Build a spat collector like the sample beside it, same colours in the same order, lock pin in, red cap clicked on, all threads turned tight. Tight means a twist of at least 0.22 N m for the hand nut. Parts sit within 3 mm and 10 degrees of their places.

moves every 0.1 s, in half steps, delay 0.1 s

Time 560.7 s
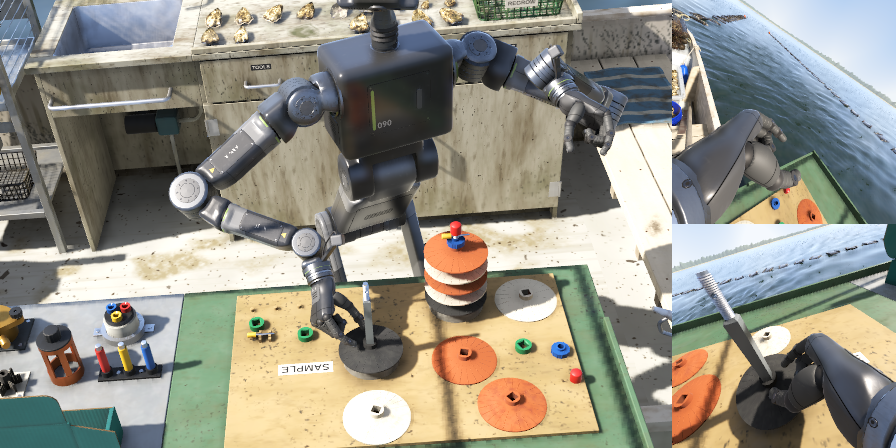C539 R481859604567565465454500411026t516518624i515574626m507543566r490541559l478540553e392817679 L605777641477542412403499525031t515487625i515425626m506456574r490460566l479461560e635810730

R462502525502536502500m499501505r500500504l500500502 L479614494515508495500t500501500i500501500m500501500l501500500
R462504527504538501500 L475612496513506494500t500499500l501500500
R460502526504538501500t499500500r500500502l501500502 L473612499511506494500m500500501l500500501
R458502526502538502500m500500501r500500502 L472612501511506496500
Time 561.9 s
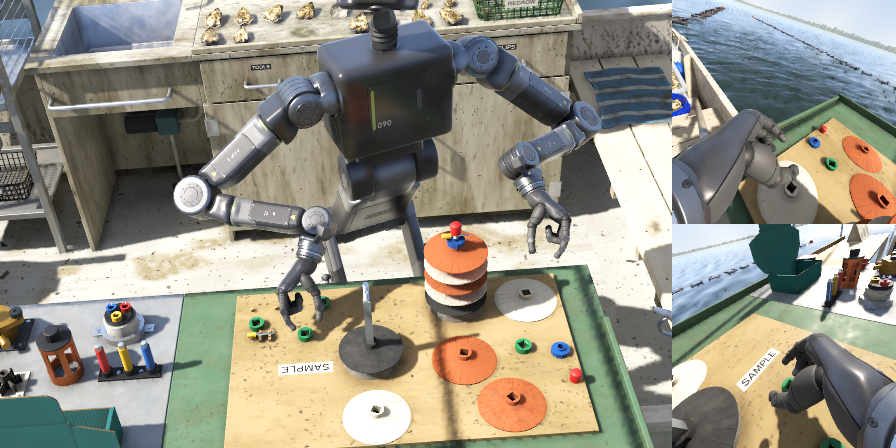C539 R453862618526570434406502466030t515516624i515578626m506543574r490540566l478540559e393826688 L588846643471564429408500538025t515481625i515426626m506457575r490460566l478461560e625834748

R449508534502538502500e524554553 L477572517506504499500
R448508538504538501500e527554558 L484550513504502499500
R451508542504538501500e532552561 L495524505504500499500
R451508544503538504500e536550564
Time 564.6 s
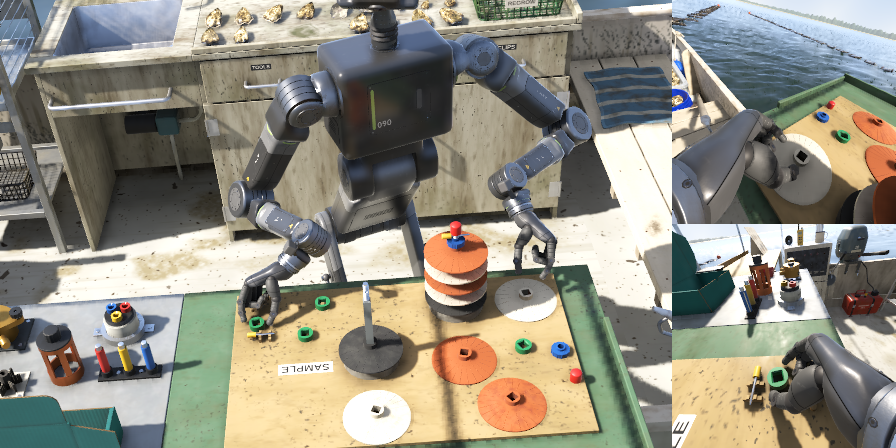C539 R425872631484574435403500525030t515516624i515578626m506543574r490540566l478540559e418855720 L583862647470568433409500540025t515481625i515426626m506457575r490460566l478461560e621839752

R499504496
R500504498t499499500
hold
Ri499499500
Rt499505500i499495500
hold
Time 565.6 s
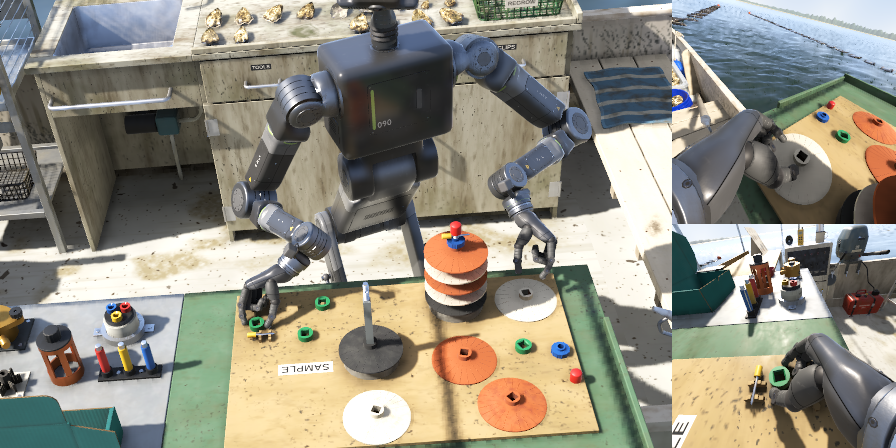C539 R425873630483574435403500525024t516520625i515575626m506543574r490540566l478540559e419856720 L583862647470568433409500540025t515481625i515426626m506457575r490460566l478461560e621839751

Rt499505500i499493500
Rt499505500i499492499
Rt499505500i500490499
Rt499505500i500490499
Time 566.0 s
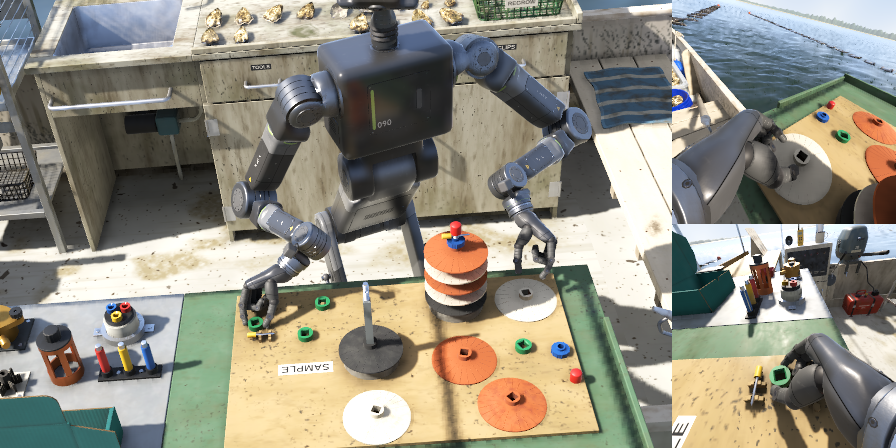C539 R425873630483574435403500525018t515525625i515571626m506543574r490540566l478540559e419856720 L583862647470568433409500540025t515481625i515426626m506457575r490460566l478461560e621839751

Rt500504499i501493499
Rt500509497i501489497m500500498r500500498l501500498
Rt501513496i502485495m500500497r500500497
Rt500513497i501486496l501500497
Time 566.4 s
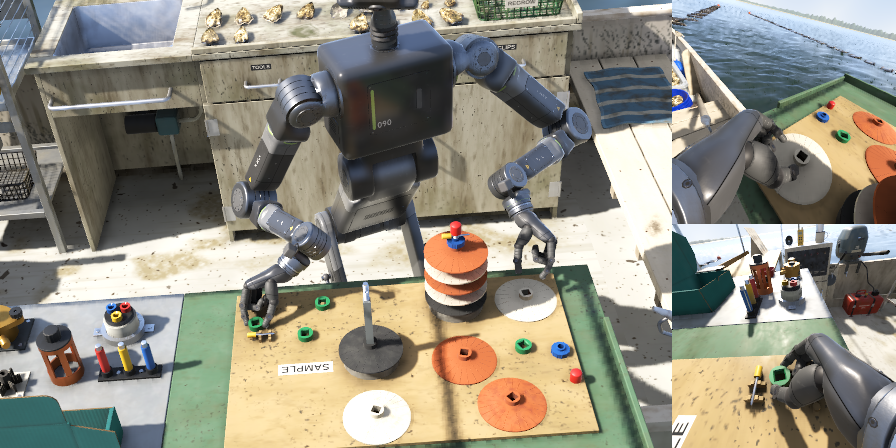C539 R425873630483574435403500525016t516525625i515568626m506543573r490540565l479540558e419856720 L583862647470568433409500540025t515481625i515426626m506457575r490460566l478461560e621839751

R502496498m500500497r500500497e507502503
R502484498m500500497r500500497l500500498e519508505
R510466488500494500500e532516498
R521450472500484500500t500509498i501491498m500500497r500500497l500500498e536518483
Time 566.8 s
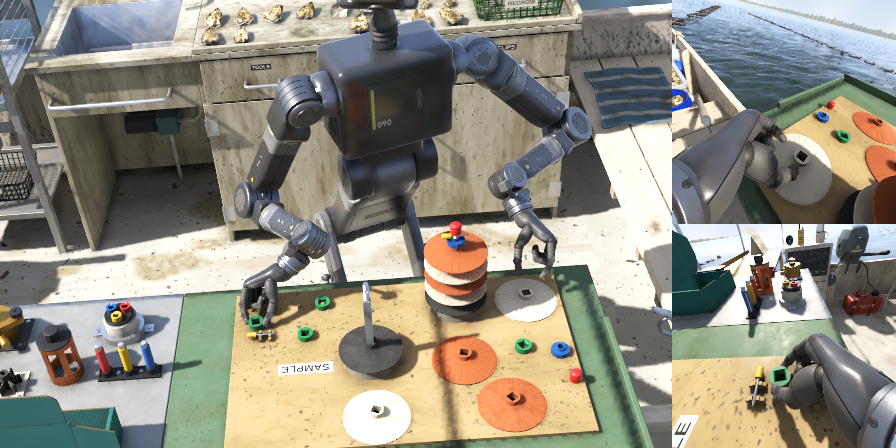C539 R425871630484574435403500524015t515525625i515568625m506543569r490540562l479540556e421856721 L583862647471568433409500540025t515481625i515426626m506457575r490460566l478461560e621839752

R534438453500474500500t500506499i501494499m500500497l500501498
R542430439500468500500t500507499r500501498
R545426435500464500500i501493499m500501499
R545424437500462500500e485486428
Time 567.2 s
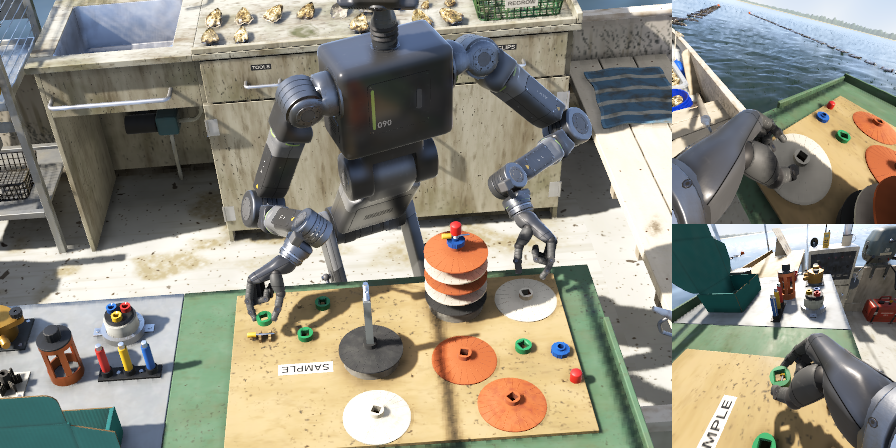C539 R432859620496574433400500507016t515525625i515568626m506543566r490541559l479541554e425858714 L583862647470568433409500540025t515481625i515426626m506457575r490460566l478461560e621839751

R544424443500460500500t500508498i501492498r499501500e481482430
R543422447498460500500t500509498i501490498r499501499e483478432
R542422454498460498500t501511497i502489497m500500499l500501499e490480433
R541422458500460498500t501512497i502488497m500500498r500501498l500501498e491476430
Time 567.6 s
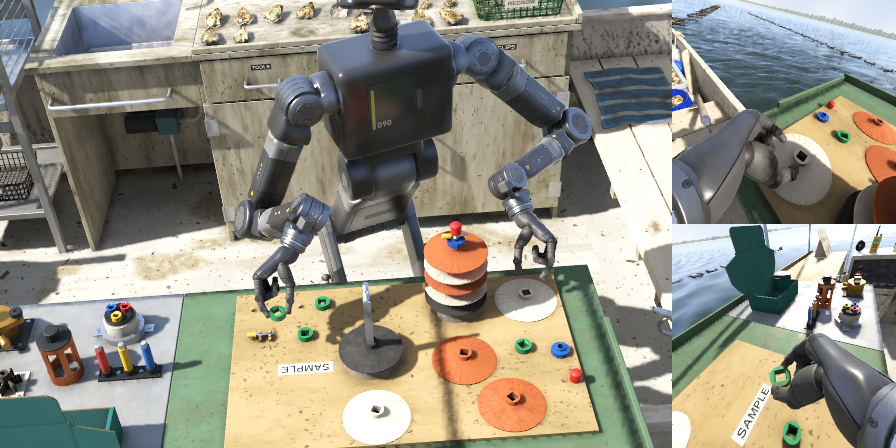C539 R442844609514574434402500480016t515525625i515568626m506544566r490542559l479541553e423855699 L583862647470568433409500540025t515481625i515426626m506457575r490460566l478461560e621839752

R542424462500462500500t501513497i502487497r500501498e494474432
R544426465500462500500m500501498e498472435
R549430471500462500500t501512497i501488497r500501499l500500499e491466439
R553434476500460498500t501513497i501487497e489462441
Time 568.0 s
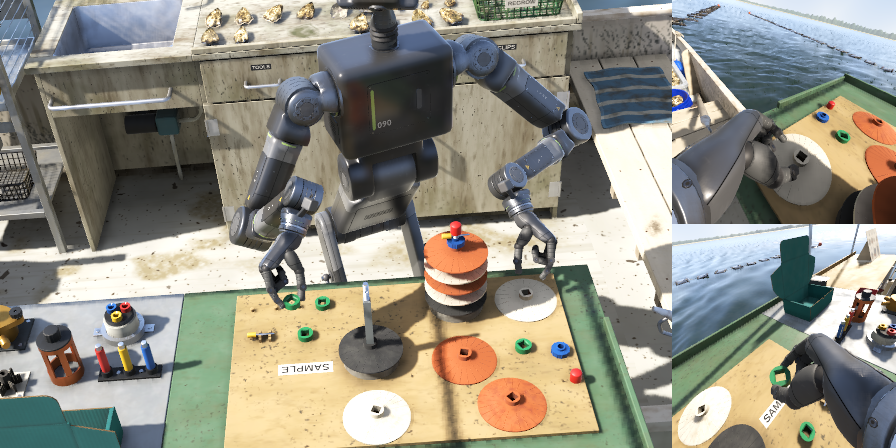C539 R451829602531574441411500454016t515526624i515568626m506545563r490542557l478542552e422850685 L583862647471568433409500540025t515481625i515426626m506457575r490460566l478461560e621839751

R556440482500460498500
R560446485500462498500i502487497
R569454489498462500500
R580464493498462500500t501511497i502489497
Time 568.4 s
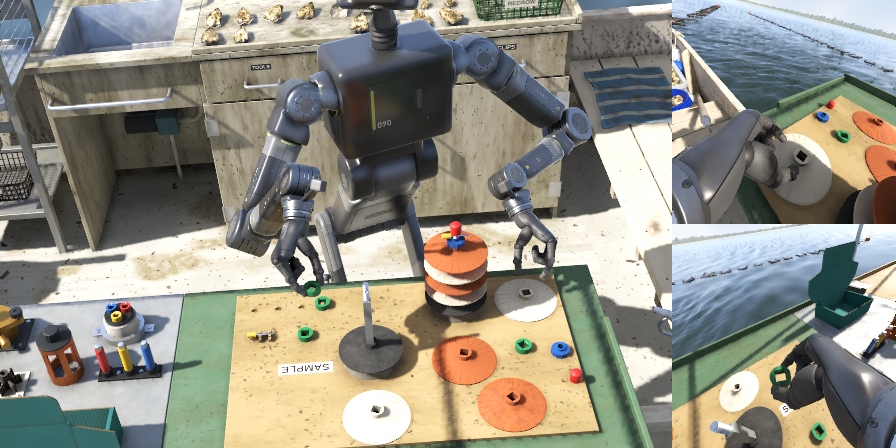C539 R463817599546574451426501433016t515526624i515568626m506545563r490543556l478542551e422843674 L583862647471568433409500540025t515481625i515426626m506457575r490460566l478461560e621839752

R589478500500462500500t501512497i502487497
R596490503500466498500t501511497i502489497r500500499
R584500505500472498500t501510498i501490498
R564504504500480500500t501509498i501491498e520500488
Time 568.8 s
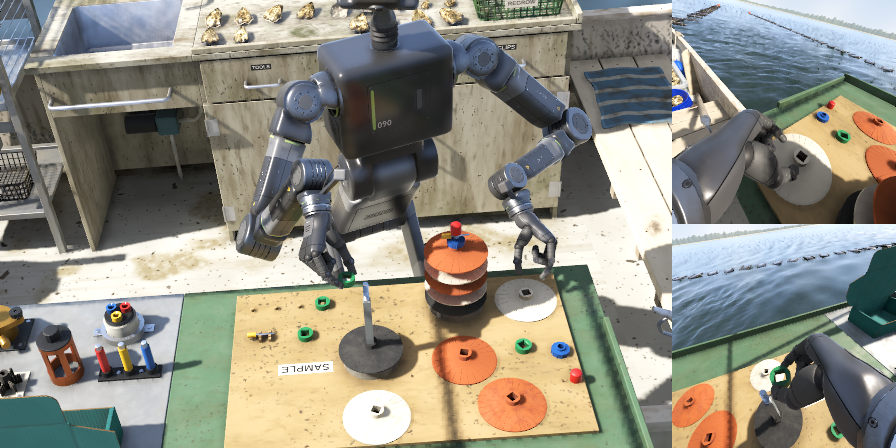C539 R482814599556574463445500417016t515525624i515568626m506545563r490543556l478542551e429841666 L583862647470568433409500540025t515481625i515426626m506457575r490460566l478461560e621839752

R537504503500488500500i501493499m500499501r500500501l501500501
Rt500507499m500499502r500499502l501499502
Ri501493499m500499503r500499503
Rl500499502
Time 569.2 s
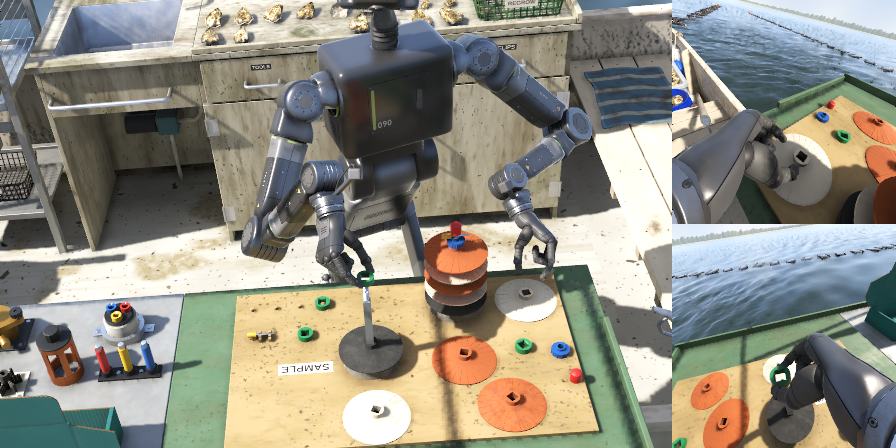C539 R489815600559574468451500413016t515525624i515569626m506544564r490542557l478541552e432841665 L583862647470568433409500540025t515481625i515426626m506457575r490460566l478461560e621839752

hold
hold
hold
R500498502
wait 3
R498508502 L495508487500506500500
R499516504500502498500 L491520473500510500500
